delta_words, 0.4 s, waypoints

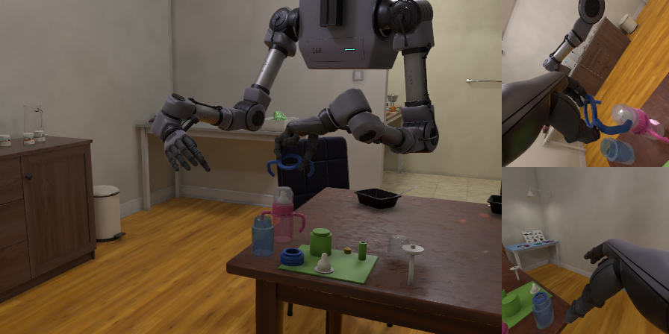R -129 242 1266, 64 68 -37, -13 -37 -92, 96, tips 15 -12 123, 26 105 124, 5 106 125, -16 106 122, -40 102 103. L 107 235 1293, -43 90 -10, 74 28 -61, 56, tips 15 -8 125, 24 -84 126, 5 -75 124, -12 -42 58, -27 -39 53. Base. Camera 475, 0 19 98, 100 0 0

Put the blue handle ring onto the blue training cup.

R right 1 down 1 tipaway 0t500500500i500500500r500500500 L left 60 up 13 near 67 tipnear 12 ccw 2 tipleft 3 close 16t501490499i499510499m500499500r500499499l500499498 B500500500
